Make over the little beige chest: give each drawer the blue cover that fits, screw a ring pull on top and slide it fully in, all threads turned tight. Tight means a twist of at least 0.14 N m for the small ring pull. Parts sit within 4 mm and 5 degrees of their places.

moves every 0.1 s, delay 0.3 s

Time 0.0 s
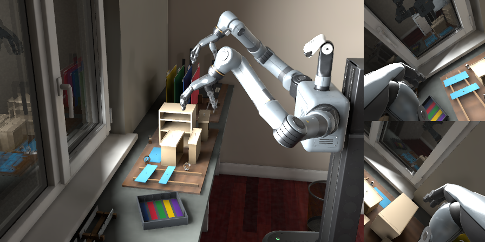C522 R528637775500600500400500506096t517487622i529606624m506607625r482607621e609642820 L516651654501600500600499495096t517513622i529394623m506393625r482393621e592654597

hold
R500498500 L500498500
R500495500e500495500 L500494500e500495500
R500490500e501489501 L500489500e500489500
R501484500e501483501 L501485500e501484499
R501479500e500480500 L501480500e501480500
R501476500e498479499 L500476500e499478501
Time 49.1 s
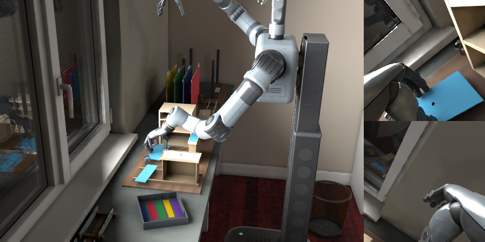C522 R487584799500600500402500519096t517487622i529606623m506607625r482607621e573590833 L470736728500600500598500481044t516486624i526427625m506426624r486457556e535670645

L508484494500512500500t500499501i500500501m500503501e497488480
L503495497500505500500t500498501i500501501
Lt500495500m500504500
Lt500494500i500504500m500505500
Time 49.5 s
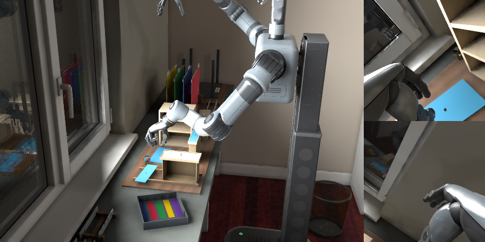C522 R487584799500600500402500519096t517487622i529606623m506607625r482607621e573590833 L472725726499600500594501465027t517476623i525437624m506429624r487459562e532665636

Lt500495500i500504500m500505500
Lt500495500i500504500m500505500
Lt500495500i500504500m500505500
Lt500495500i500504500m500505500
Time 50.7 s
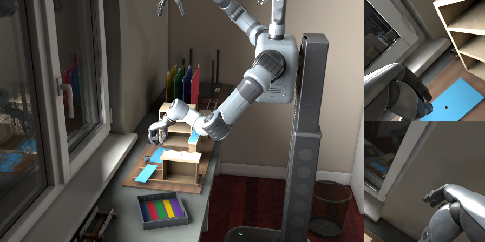C522 R487584799500600500402500519096t517487622i529606623m506607625r482607621e573590833 L473727726500600500594500466012t517467624i525440625m506438624r487460566e533666637

L501503501500498500500t500516500i502484500m500485500
Li501490500
L500500500
hold
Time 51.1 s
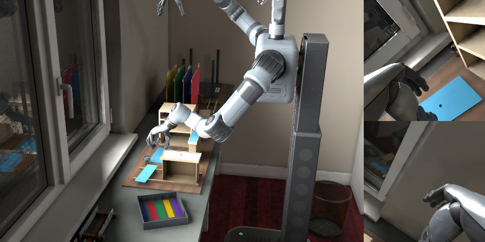C522 R487584799500600500402500519096t517487622i529606623m506607625r482607621e573590833 L473731727500600500596500473057t517489624i527417625m506416625r487460566e534668640

hold
L500508500
L500516499
L501518499
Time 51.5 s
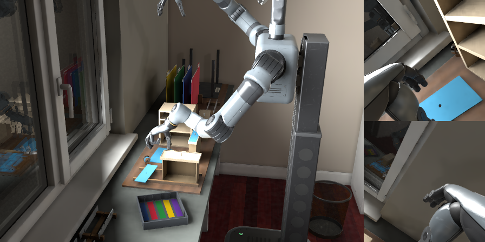C522 R487584799500600500402500519096t517487622i529606623m506607625r482607621e573590833 L473731728500600500597500474071t517497624i528410625m506410625r487460566e535669640

L500514500
L500512500
L500510500
L500506500
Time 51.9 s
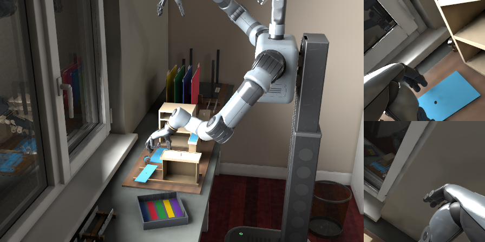C522 R487584799500600500402500519096t517487622i529606623m506607625r482607621e573590833 L473738727500600500597500474071t517497624i528410625m506410625r487460566e536670642

L500502500
hold
Lt500499500
Lt500498500i500502500m500503500
